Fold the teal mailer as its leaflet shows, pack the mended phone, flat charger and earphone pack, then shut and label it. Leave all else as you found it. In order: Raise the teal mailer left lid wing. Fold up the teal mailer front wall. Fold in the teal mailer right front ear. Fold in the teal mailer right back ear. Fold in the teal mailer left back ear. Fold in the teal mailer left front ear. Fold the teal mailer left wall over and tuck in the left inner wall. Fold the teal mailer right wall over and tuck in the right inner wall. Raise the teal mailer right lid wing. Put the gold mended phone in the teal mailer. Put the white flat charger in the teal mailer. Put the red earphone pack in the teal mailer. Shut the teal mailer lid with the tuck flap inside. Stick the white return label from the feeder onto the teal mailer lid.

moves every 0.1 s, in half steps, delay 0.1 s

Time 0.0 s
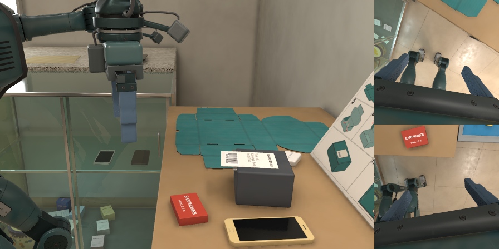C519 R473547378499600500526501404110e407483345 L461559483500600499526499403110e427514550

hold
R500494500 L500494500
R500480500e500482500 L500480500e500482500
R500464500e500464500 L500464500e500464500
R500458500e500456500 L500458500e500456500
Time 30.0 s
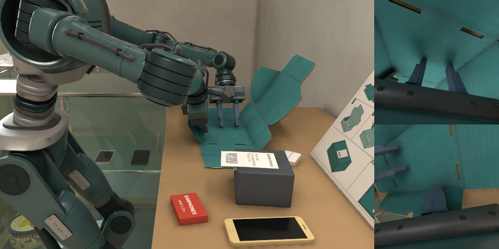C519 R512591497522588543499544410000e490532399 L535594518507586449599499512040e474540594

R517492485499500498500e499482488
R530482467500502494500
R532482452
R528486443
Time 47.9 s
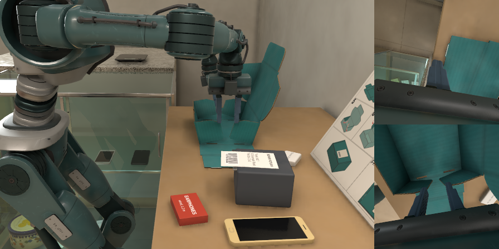C519 R528579483502600500600498500031e499515413 L531595581521598500498500400000e454530616

R499524502501502504500 L500506500
R499526502 L502508501
R498530501 L502508501
R498532499 L502510501
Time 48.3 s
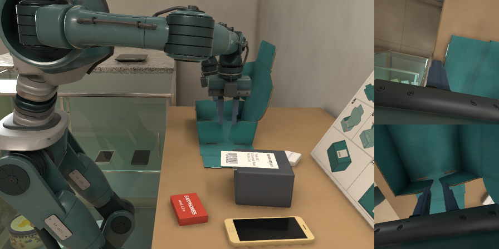C519 R527580483501600501600499499025e499516413 L531596581521598500498500400000e454530616

R498536499 L502512501
hold
hold
R499536498497500505497 L502508493
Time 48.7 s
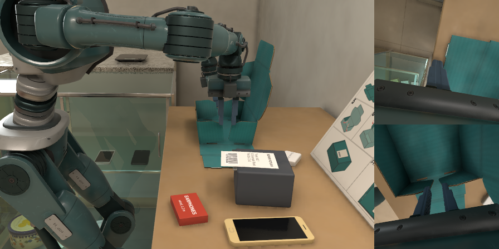C519 R527581483502600502600498499024e499516413 L531596581521598500498500400000e454530616

R499538498 L502506485
R499534498497500503505 L502504483
L503502487498500501500
L502496493494500500500
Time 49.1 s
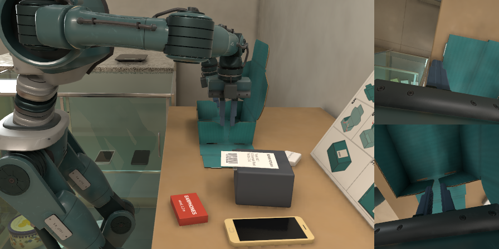C519 R527581484501600501600499499017e499516414 L531596580521598500499501400000e455530616

R499534498499500502500 L504486491485500500500
L503474489475502501500
L502466485465502501500e480484516
L502458479461500502500e483486513
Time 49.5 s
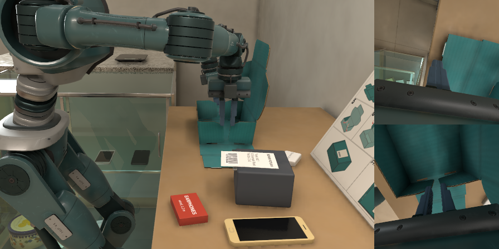C519 R527581484501600501600499499018e499516414 L531592579521597488499488401000e452528618

L504454470461500502500
L504462455461500501500
L504474447461500501500
L503490445463502500500
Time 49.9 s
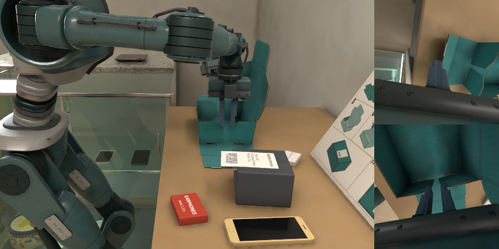C519 R527581484501600501600499499018e499516414 L531583574520591464499464407000e450528619

L503508449463502500500
L504524468461500501500
L502538485461500502500
L503542495463500502500
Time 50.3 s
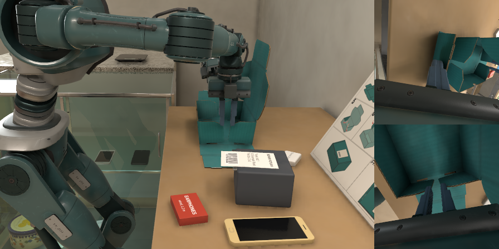C519 R527581484501600501600499499018e499516414 L531583565520578440498439421000e448533619

L504538499467500501500
L502524499479500500500
L502510499
L503504497
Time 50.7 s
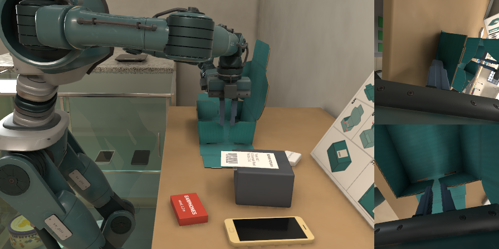C519 R527581484501600501600499499018e499516414 L531590565520562424499423437000e447540617

hold
L503502497498500501540
L504496493492500502540
L502490485488500501540
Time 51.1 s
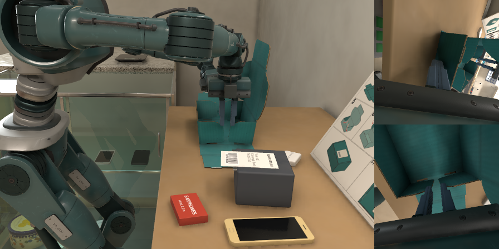C519 R527581484501600501600499499018e499516414 L531590565520560423499421438004e447540617

L502490470490500501536
L503490460
L502492456e506494500
L503490460
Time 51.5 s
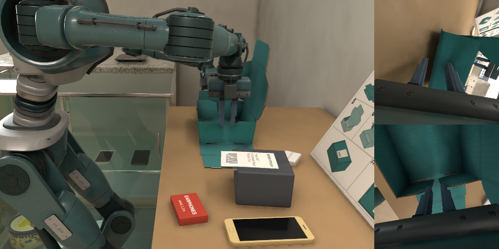C519 R527581484501600501600499499018e499516414 L531587559520556419499418443040e447541616

L502480464
L502470464
L502470462501496498500
L503474460502490493500
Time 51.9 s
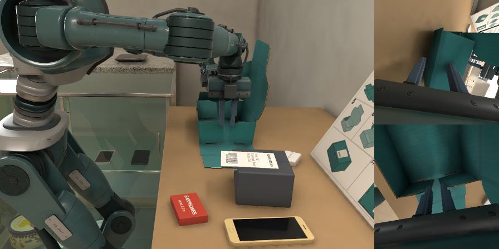C519 R527581484501600501600499499018e499516414 L531581550522556420499418443044e448539617

L503482458504488491500
L504488455508488492500
L504498453518488491500
L502504456526490491500e519470501
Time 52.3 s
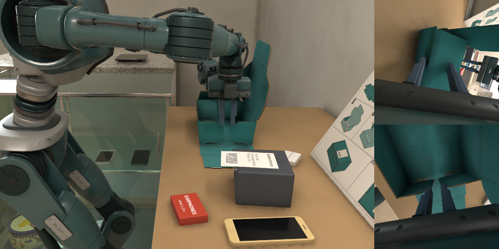C519 R527581484501600501600499499018e499516414 L531577543532558425499421439045e447537618

L502512468541492491500e531458498
L502514485555492489500
L502520493563492487500
L505528495567492486500
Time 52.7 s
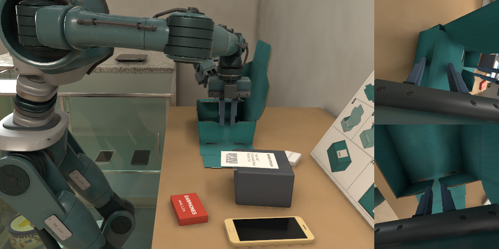C519 R527581484501600501600499499018e499516414 L530579537544578456498452412044e455529616

L507534496562492485500
L506542498554494487500
L505546503543498492500
L505544505532500497500
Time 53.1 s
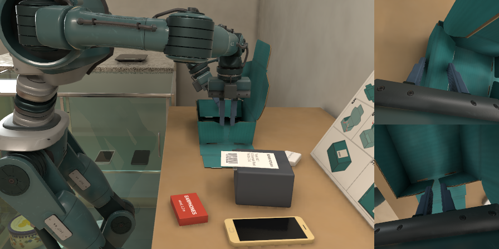C519 R527581484501600501600499499017e499516414 L530586536553584491498490401044e466531607

L505532505521500500500
L503516503
L503508503
L503506503502498501500
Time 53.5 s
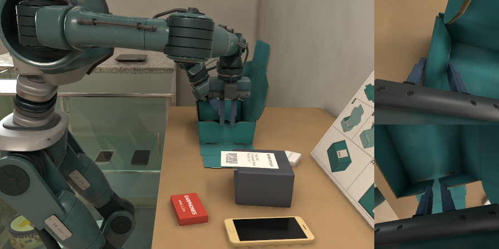C519 R527581484501600501600499499017e499516414 L530590536554584498498499400044e469533604

hold
hold
R498536494 L500504506501500502463
R498540494 L496504514501498502500
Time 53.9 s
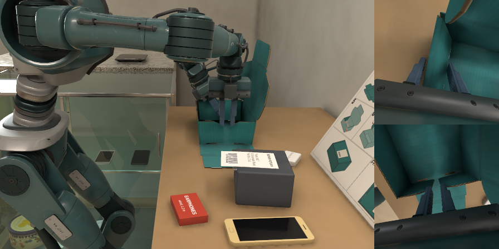C519 R527581484501600501600499499017e499516414 L530590537553585499499500400042e469533604

L497502518
L500500516
L504502513
L505502509
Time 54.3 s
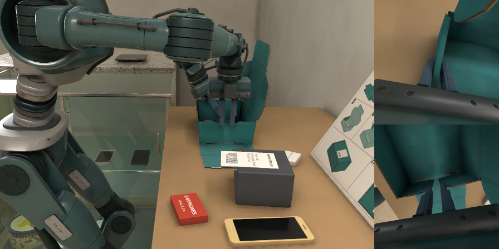C519 R527581484501600502600499499017e499516414 L529590540553585500500500400012e467532606

hold
hold
L505512503e502498499
L505522503e503500497
L505532503
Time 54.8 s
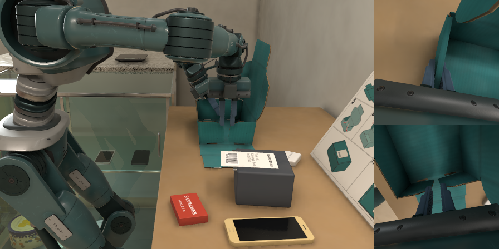C519 R527581484501600502600499499017e499516414 L529590540553585499499499400009e466532607

L502542501501498502497
L502550501501498502504
L502552501
L502550501
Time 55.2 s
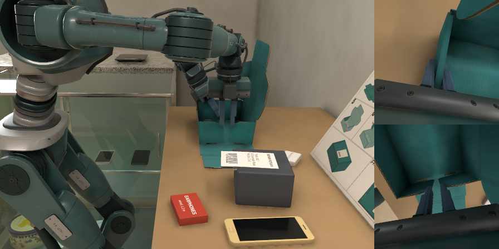C519 R527581484502600502600498499017e499516414 L530592540554584499499500400010e466532606

hold
hold
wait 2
R498504492496500501483e498488492 L501534502
R495474489497504497500 L499526504
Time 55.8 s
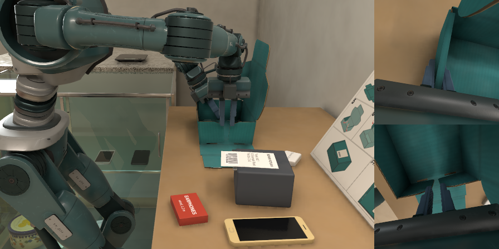C519 R527581484502600502600498499017e499517414 L530593540554584499499500400009e467533606

R489460491500518492500 L499518504
R487458489502534491500 L499510504
R484476486504550493500 L496508516
R483490482506560492500 L493508529
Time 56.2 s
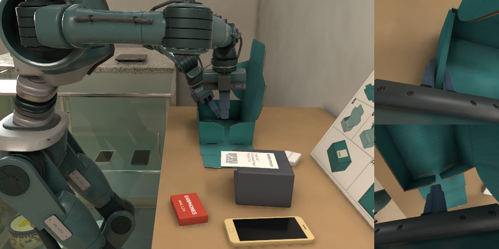C519 R525574481508600501598493480000e497511408 L529593540554584499499499400009e465533607

R483500478506564492500 L489508543
R488508470507566494500e485498469 L487508549
R496516462507566496500 L488508547
R502520456509566495500 L490508538
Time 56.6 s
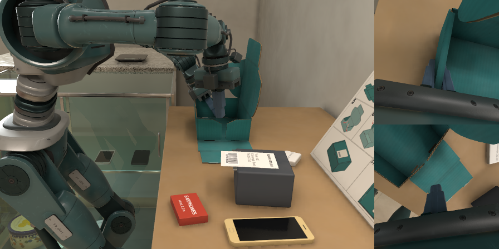C519 R521574476514599501580490441000e495511403 L528593548554584499500499400009e460531612

R507526450511566495500 L494514522
R512528445511566495500 L496518509
R514532446510564497500 L499522504
R515534450510562497500 L499524504
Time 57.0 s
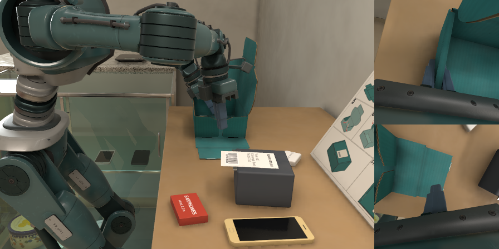C519 R523578465518598501541493409000e490515393 L526593553553585499500499400009e456531615

R513542459510552497500e478518475 L499526504
R512546470508540498500e486518485
R508530485504524499500e495510495
R503512497
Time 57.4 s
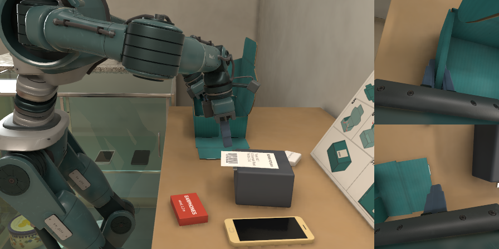C519 R525588455521598500500500400000e485519388 L526593553553585499500499400009e457530615

hold
hold
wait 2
R505500503
hold
